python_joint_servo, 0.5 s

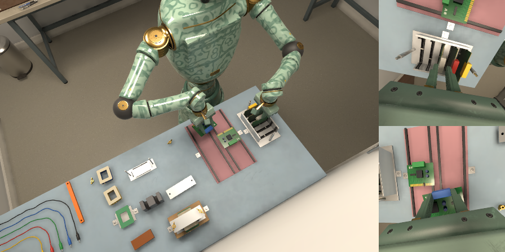R joints 79 58 -92 134 80 -90 101, 398 -200 92, 33 9 -94, 12 -99 -5, 43. L joints 70 15 -66 89 114 -134 24, 481 51 114, 0 1 -100, -100 2 0, 19. Torso joints 363. Base. Camera 809 -456 1175, -39 16 -91, 50 86 -7
right.servo_j([1.379, 1.013, -1.607, 2.341, 1.404, -1.573, 1.755])
right.gripper.move(0.043)
left.servo_j([1.226, 0.256, -1.144, 1.558, 1.983, -2.341, 0.421])
left.gripper.move(0.019)
torso.move(0.363)
base.move(0.000, 0.000, 0.000)

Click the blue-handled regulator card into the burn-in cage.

right.servo_j([1.369, 0.969, -1.521, 2.369, 1.233, -1.401, 1.554])
right.gripper.move(0.033)
left.servo_j([1.400, 0.256, -1.148, 1.403, 2.295, -2.336, 0.627])
left.gripper.move(0.026)
